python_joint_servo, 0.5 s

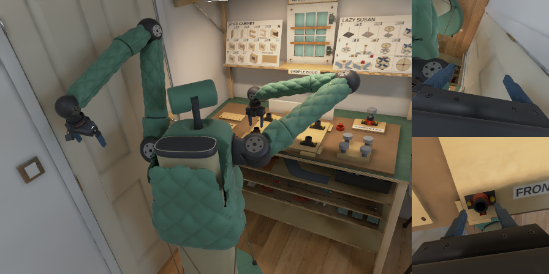R joints 122 50 -119 130 -77 75 89, 581 -191 109, 0 0 -100, -29 -96 0, 63. L joints 157 -3 24 135 20 84 13, -120 424 427, 33 12 -94, 6 99 15, 110. Torso joints 575. Base. Camera -967 -376 991, 81 28 -51, 24 -96 -14
right.servo_j([2.125, 0.881, -2.084, 2.262, -1.349, 1.303, 1.561])
right.gripper.move(0.063)
left.servo_j([2.745, -0.056, 0.421, 2.350, 0.352, 1.459, 0.222])
left.gripper.move(0.110)
torso.move(0.575)
base.move(0.000, 0.000, 0.000)

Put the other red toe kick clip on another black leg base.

right.servo_j([2.139, 0.883, -2.068, 2.257, -1.324, 1.322, 1.554])
left.servo_j([2.744, -0.057, 0.421, 2.350, 0.352, 1.460, 0.222])
